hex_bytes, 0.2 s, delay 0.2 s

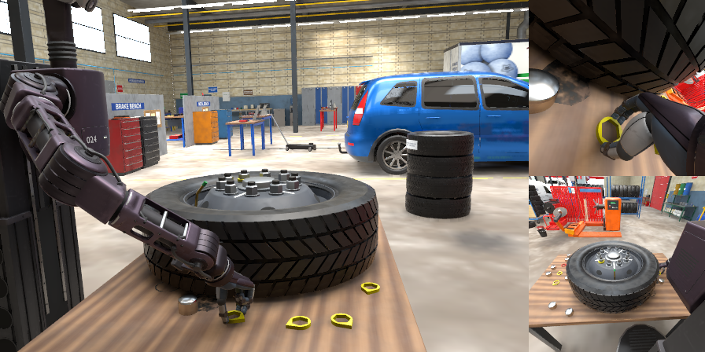R -82 449 863, 0 100 0, 60 0 80, 37, tips 13 14 105, 20 63 106, 5 64 105, -8 34 51, -17 33 46. Base. Camera 463, -1 17 99, 100 3 0

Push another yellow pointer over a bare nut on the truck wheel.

80E7EC6737FF8007F2B9980080080080080080080080080080180B7ED7FD80E7EB800800800
